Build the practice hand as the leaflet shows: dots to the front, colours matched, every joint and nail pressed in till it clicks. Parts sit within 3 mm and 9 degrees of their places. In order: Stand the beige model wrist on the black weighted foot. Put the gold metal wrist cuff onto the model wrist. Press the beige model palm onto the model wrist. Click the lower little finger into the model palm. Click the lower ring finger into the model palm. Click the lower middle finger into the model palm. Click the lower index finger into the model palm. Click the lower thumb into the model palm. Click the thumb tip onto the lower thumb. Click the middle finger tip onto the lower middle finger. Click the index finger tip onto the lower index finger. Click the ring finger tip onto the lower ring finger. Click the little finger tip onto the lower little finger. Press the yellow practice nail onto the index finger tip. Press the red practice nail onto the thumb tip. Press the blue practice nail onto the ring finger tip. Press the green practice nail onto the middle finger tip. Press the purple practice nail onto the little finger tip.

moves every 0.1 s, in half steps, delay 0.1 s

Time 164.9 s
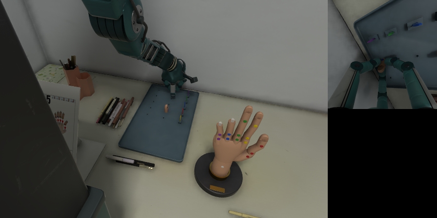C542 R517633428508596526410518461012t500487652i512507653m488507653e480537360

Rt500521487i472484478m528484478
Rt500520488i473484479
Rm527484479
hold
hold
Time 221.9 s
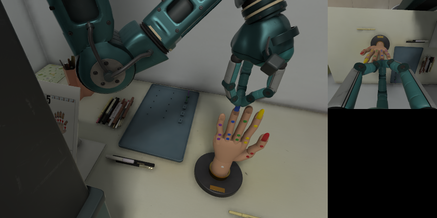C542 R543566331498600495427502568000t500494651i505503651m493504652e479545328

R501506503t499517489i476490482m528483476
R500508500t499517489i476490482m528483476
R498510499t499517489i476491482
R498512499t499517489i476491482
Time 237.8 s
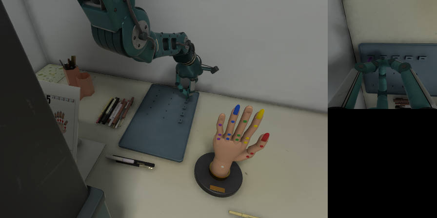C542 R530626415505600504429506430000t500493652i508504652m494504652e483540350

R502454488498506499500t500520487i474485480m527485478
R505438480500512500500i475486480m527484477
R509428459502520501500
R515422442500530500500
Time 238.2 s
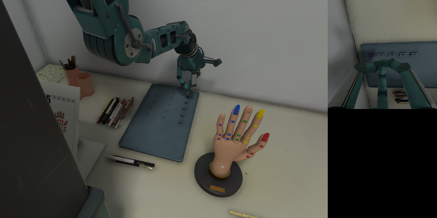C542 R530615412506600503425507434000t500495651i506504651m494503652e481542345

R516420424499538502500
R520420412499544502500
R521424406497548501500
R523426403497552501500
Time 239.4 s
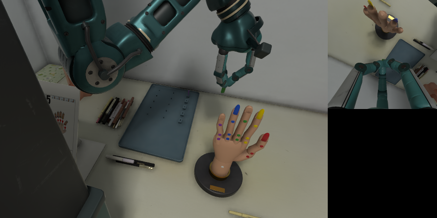C542 R544570354506600498405507531000t500495651i506504651m494503652e474545328

R524442405497550501500i474488480
R521452418497544501500i474488480
R518466436497536501500i474488480
R512478454497526501500i474488480
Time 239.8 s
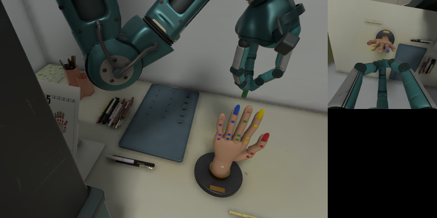C542 R548559335506600496421507561000t500495651i506504651m494503652e482544330

R507494472497516501500i474488480m529484476
R503506483497510501500i474488480m529484476
R501510494i474488480m529484476
Ri474488480m529484476
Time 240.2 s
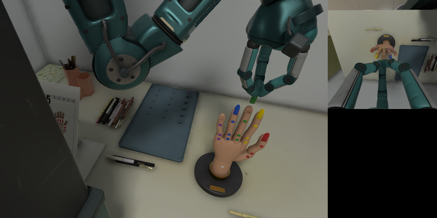C542 R549558329504600495428507569000t500495651i506504651m494503652e485544330

R502504501t499517490i474488480
Rt499517490i474488480m529484475
Rt499517490i474488480m529484475
Rt499517489i474489480m529484475
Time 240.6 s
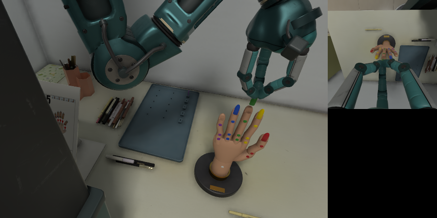C542 R549559330504600494428507569000t500495651i506504651m494503652e485544330

Rt499517489i474489480m529484475
Rt499517489i474489480m529484475
Rt499517490i474489480m529484475
R498502499503496499500t499516490i474489480m529484475
R498504499505492496500t499516490i474489480m529484475
R497504501506492494500t499517490i474489480m529484475
R496506500505492496500t499517490i474489480m529484475
R498508499502496497500t499516490i473489480m529484475
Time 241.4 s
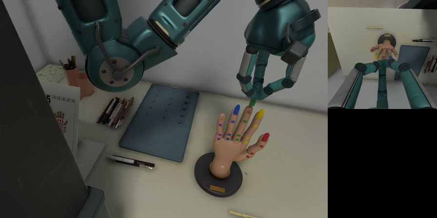C542 R549560330507600497426507567000t500495651i506504651m494503652e482544329

R498510499501498498500t499517489i473489480m529484475
R500512500t499517489i473490480m529484475
R502512501t499516490i473490480m529484475
R502510501t499516490i473490480m530484475
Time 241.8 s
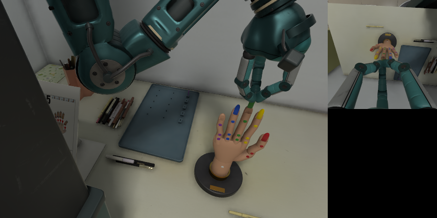C542 R549562330508600499424507565000t500495651i506504651m494503652e480545328

R499506502t499516490i473490480m530484474
R499506502t499516490i473490480m530484474
R499506502t499516490i473490480m530484474
R499508502t499516490i473490480m530484474
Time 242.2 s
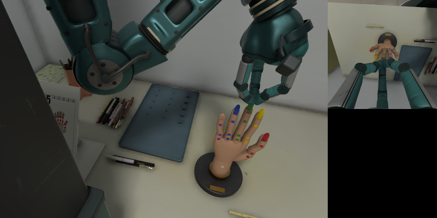C542 R549563330508600499424507565000t500495651i506504651m494503652e479545327

R500510500t499516490i473490480m530484474
R500512500t499516490i473490480m530484474
R500512500t499516490i473490480m530484474
R500512500t499516490i473490480m530484474
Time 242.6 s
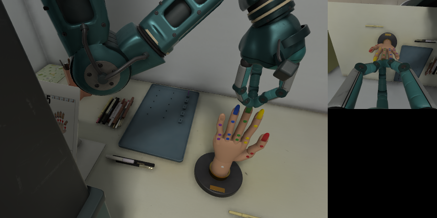C542 R549565330508600498424507565000t500495651i506504651m494503652e478545327

R500512500t499516490i473490480m530484474
R499514502t499516490i473490480m529485475
R499518502t499516490i474490481m529485475
R499522502t499516490i474491481m529485475
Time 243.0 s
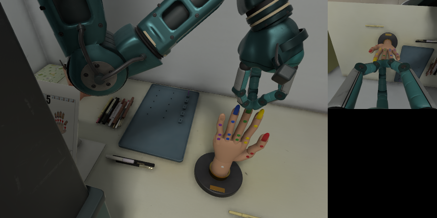C542 R549567330509600499425508565000t500495651i506504651m494503652e477545327

R499524502t499516490i474491481m529485475
R497524501t500519487i476486481m527484479
hold
hold
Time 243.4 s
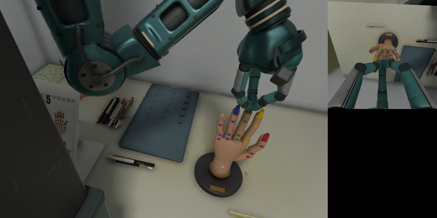C542 R549567330510599499425508565000t500495651i506503650m494504651e476545327

R499512502t500517489i478488483m525486481
R498502499t500508496i490494494m512493493
R500502500t500499500i500500501m501500500
R499500502t500499500i501500500m499500500
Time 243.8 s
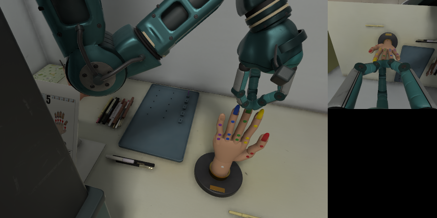C542 R549567330509600499424508565000t500495651i506503650m493504652e477545327

R496492502t500498499i501501499m499501499
R496482507500496500500t500498499i501501499m499501499
R494470519500490500500t500497499i503502499m497501499
R490468534499482502500t500494501i504502501m496502500
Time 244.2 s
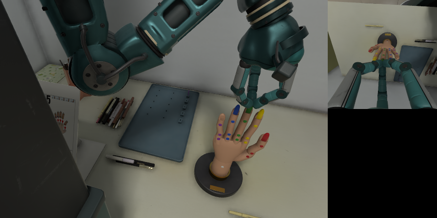C542 R549565330508600499424507564001t500492651i508504650m492505652e477545327

R488484546501478503500i504502502m496502501
R486504557502474501500t500496502
R482524572502466501500i502501501
R481536590502458501500
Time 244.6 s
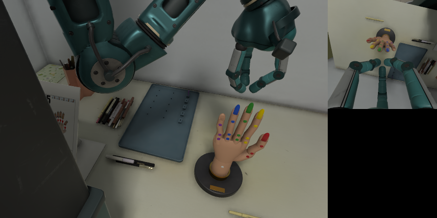C542 R547562339508600500415507552011t500486652i512507652m488507652e478545329

R480546604502452501500t500499500
R479552610502450501500
R481558611502450501500
R483560610504450500500
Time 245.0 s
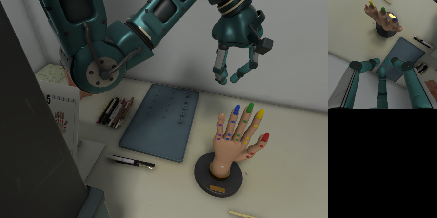C542 R542570360507600502403506522013t500485652i513507652m487507652e474545329

R483562610505450498500
R483562607505452498500
R483564607504452498500
R484566606504454498500
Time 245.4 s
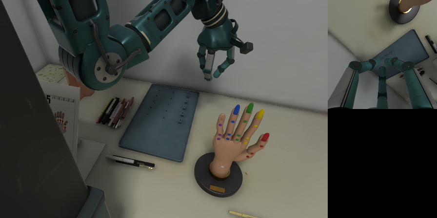C542 R539583382505600505401506487014t500485652i513507652m487507652e474545331

R485570604504454498500
R486574602505454498500
R488576599505456498500
R488578594505460496500
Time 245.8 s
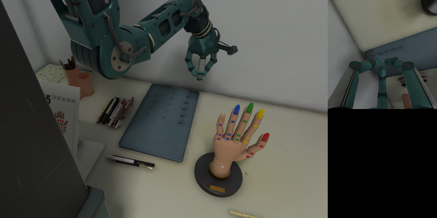C542 R535598404504600508411507456014t500485652i513507652m487507652e478544338

R491578580505468496500
R494576563504474498500
R499568543503484499500
R500556525503492499500
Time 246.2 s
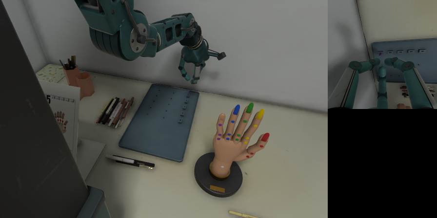C542 R533614421503599510424509435014t500485652i513507652m487507652e484540350

R501538510503496499500
R501522503
R502512501
hold
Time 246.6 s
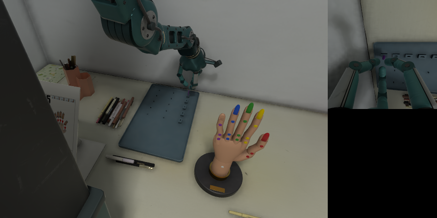C542 R533623424503599511427510432014t500485652i513507652m487507652e487537356

R500504500
hold
hold
hold
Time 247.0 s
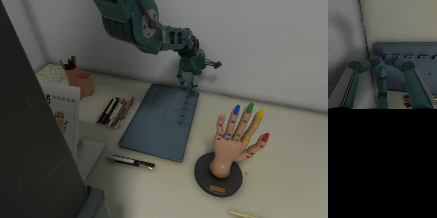C542 R533624424503599512427510432014t500485652i513507652m487507652e487537356

R500506500t500498500i502501500m498501500
R501512498
R503520499m498501500
R503524499
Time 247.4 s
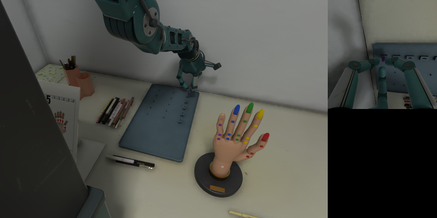C542 R533625424503599512427510432017t500483652i514508652m486508652e488536357

R503522499
R501516498
R500508500
hold
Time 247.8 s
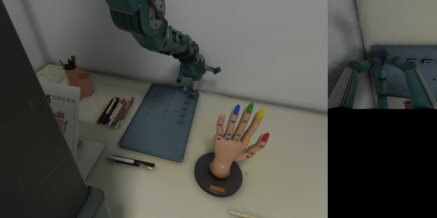C542 R533630424503599511427510432018t500483652i515508652m485509652e490534361

hold
hold
Rt500505500i496498500m504498500
hold
Rt500505500i496498500m504497500
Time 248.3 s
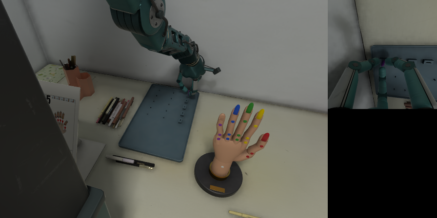C542 R533630424503599512427510432014t500485652i513508652m487508653e491534361

Rt500505500i496498500m505497500
Rt500505500i496498500
Rt500505500i496498500m505497500
Rt500505500i496497500m505497500
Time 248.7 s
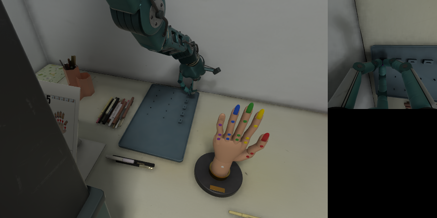C542 R533630424503599512427510432003t500491653i509505653m492505653e491534361

Rt500501500i499499500m501499500
Rt500503498i495497497m505497497
Rt500507495i491495493m509495493
Rt500507496i492495495
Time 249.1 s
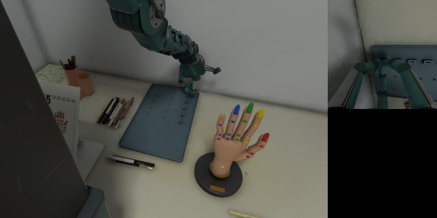C542 R533630424503599512427510432000t500492653i508504653m493504653e491534361

hold
R500498500t500505497
R500494500
R500490500
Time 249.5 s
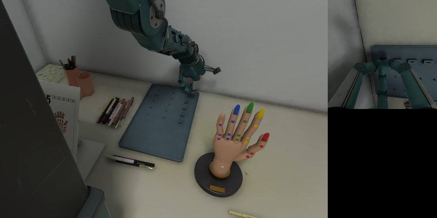C542 R533629424503599512427510432000t500493652i507504652m493504652e491534361

R500486500
R500488500
R500490500
hold
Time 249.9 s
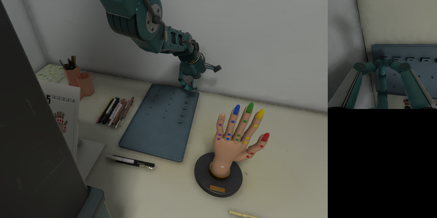C542 R533627424503599512427510432000t500493652i507504652m493504652e489535359

R498498499
hold
R500498500
hold
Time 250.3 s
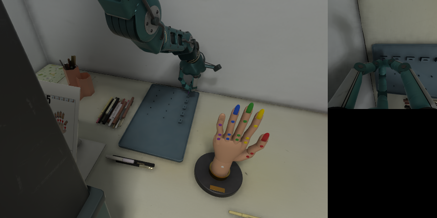C542 R533626424503599512427510432000t500493652i507504652m493504652e489536358

hold
hold
R499488497500502500500t500510494i486492491m515491490
R499474493500504500500t500517489i478487483m524486482
R498454478500508500500t500520487i475486479m527484478
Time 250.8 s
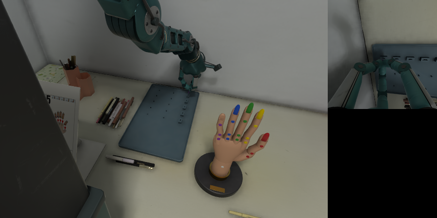C542 R533625424503599512427510433000t500493651i507504652m493504652e488536357

R499438461500516500500t500519488i475486480
R499428437499528502500t500518489i476487481
R501424418498540503500
R501426402495548504500i476487481
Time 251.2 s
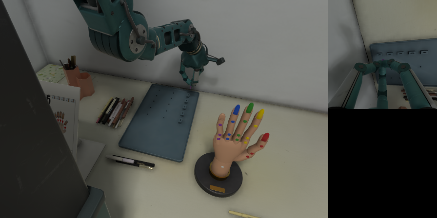C542 R533614416504599511420510442000t500495650i505503651m493504652e482542346

R504428392495554504500i476487481m528484477
R504432387496558502500
R505432386495560502500
R503434385495560502500
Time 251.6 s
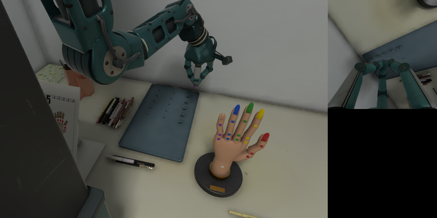C542 R533598395506599508404508474000t500495651i505503651m493504652e474545332

R506436384495560502500i476488481
R505440381495562502500i476488481
R507440382496562500500i476488481
R507438382496560500500t499517489i476488481
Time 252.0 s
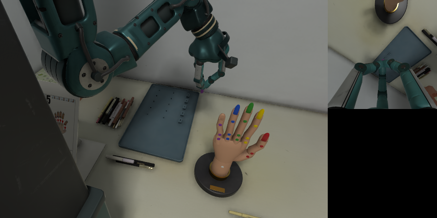C542 R534585371507600503402506516000t500495651i505503651m493504652e469545325

R509440383494558499500t499517489i476488481
R508442389495554497500t499517489i476488481
R509448399498548496500t499517489i476488481
R510460418499536497500t499517489i476488481m528483476
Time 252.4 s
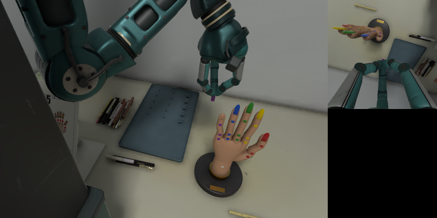C542 R536573347509600499416508554000t500495651i506503651m493504652e467545324

R510472437499524497500t499517489i476488481
R508490461499514497500t499517489i476489481
R506504481499508497500t499517489i476489481
R502510492498504499500t499517490i475489482
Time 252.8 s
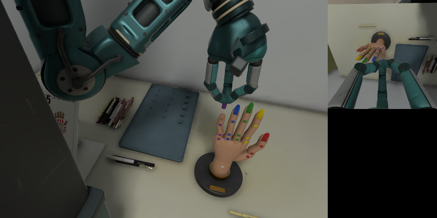C542 R537566333510599498428509569000t500495651i506503651m493504652e467545324

R502508497t499517490i475489482
Rt499517490i475489482
R500502500t499517489i475489481
Rt499517489i475489481
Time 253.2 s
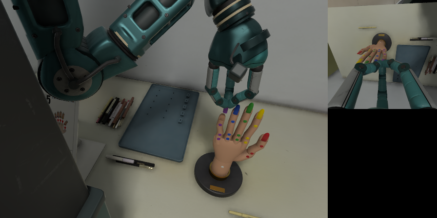C542 R538568332511599497429510570000t500495651i506503651m493504652e466545324

Rt499517489i475489481
Rt499517489i475489481
Rt499517489i475489481
R500500500500498500500t499517489i475489481
R500502500502494501500t499517489i475490481m529483475
R500504500502488504500t499517489i475490481
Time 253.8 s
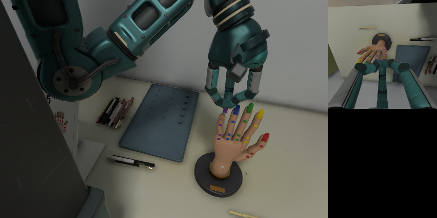C542 R538568332511599497429510569000t500495651i506503651m493504652e466545324

R500504500502484504500t499517489i475490481
R500504500503484502500t499517489i475490481
R500508500503490502500t499517489i475490481
R500510500t499517489i475490481
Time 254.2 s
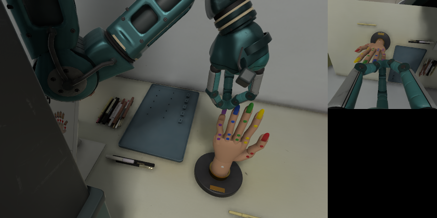C542 R537569332509600501422506562000t500495651i506503651m493504652e465545323

R500510500t499517490i475490482
R502510501t499517490i475490482m528483476
R501510503t499517490i475490482m529483475
R501508503t499517489i475490481
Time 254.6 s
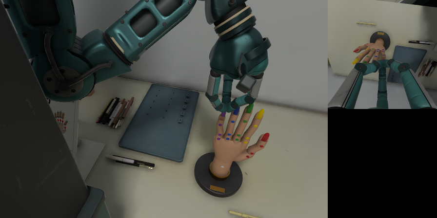C542 R538571332508600501421506561000t500495651i506503651m493504652e464545323

R499506502t499517489i475490482
R499506502t499517489i475491482
R500508500t499517489i475491482
R500510500t499516489i475491482m529483474
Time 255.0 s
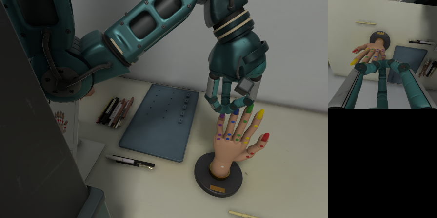C542 R538573333508600501421506562000t500495651i506503651m493504652e463545323

R500512500t499516489i475491482
R500512500t498516489i475491482
R500512500t499516490i475491482m529483475
R500512500t498516490i475491482
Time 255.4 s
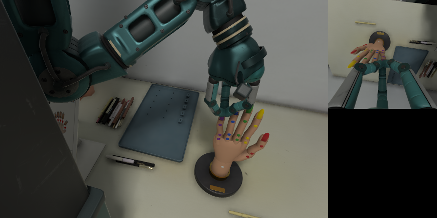C542 R538575333508600501421506562000t500495651i506503651m493504652e462545322

R500512500t498516490i475491482
R500516500t498516490i475491482
R500520500t498516490i475491482
R498522499t498517490i475491482m528484476
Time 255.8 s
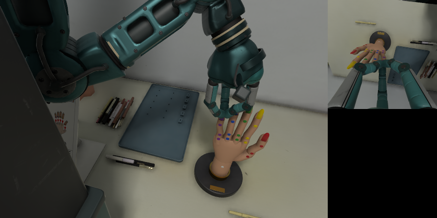C542 R538576333509600501421506561000t500495651i506503651m494504651e462545322

R498522499t500519488i476486481m526485480
hold
R500522500
hold
hold
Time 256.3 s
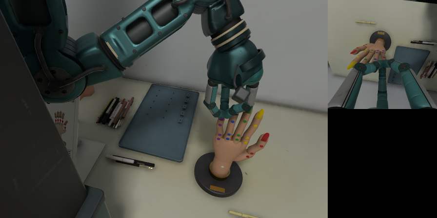C542 R538576333510600502421506561000t500495651i506503651m494504651e462545322

R500512500t500517489i478487483m524486483
R500504500t500508495i489494493m511493493
R500502500t500499500i500500501m501500500
R500500500i501501500m500500499
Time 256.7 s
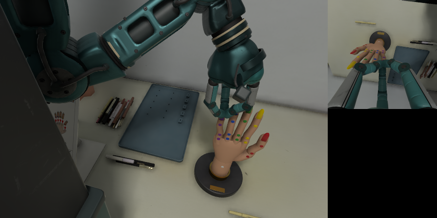C542 R538576333509600501421506562000t500495651i506503651m493504652e462545322

R500492500t500498500i501501500m499500499
R503476499t500498500i502501499m499501499
R514450499t500496500i503502499m498501499
R525432500t500490501i508504501m493504501
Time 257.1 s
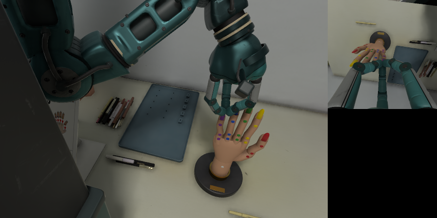C542 R538572333508600501421506562002t500492651i508505651m491505651e463545323

R544424504t500490501
R558424508i506503501
R560438509i503502501m497502501
R552456509
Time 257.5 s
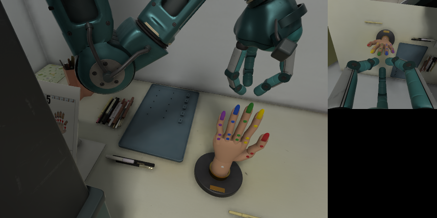C542 R548557334509600501421506562019t500482652i515509652m485509652e479545328

R535472506
R521482503
R511492501t500499500
R506496501
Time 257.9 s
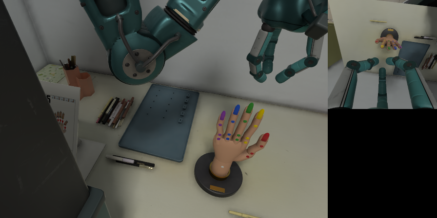C542 R555552335508600501421506562021t500481652i516509653m484510653e491542331

hold
hold
hold
hold
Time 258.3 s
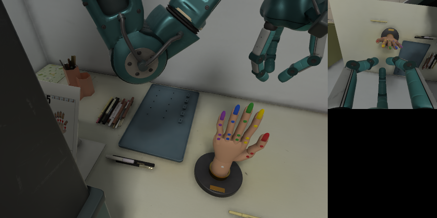C542 R555551335508600501421506562022t500481652i516509653m484510653e492542332

hold
hold
hold
hold
